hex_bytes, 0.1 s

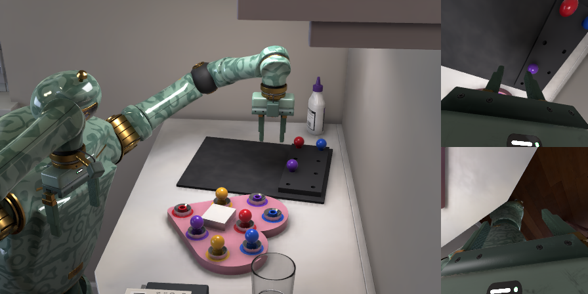R -298 649 1008, 0 100 0, -46 0 -89, 110. L 135 687 1453, -1 100 0, 100 1 -10, 44. Base. Camera 808, 0 44 90, 100 1 0

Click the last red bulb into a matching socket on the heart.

8008008008008008000009118938048077FB83599D800800800
